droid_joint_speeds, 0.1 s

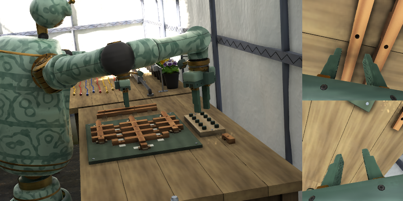R joints 127 65 -113 91 -115 110 -130, 521 -425 155, 0 0 -100, 88 48 0, 37. L joints 84 65 -79 108 113 -105 -115, 482 340 25, 0 1 -100, -19 -98 -1, 42. Torso joints 236. Base. Camera -64 -1702 515, 30 93 -23, 94 -33 -10

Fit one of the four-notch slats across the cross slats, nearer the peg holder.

[0.00, 0.00, 0.00, 0.00, 0.00, 0.00, 0.00, 0.66, -0.14, -0.04, 0.00, -0.06, -0.17, 0.15, -0.08, 0.69, 0.000, 0.000, 0.000, 0.00]
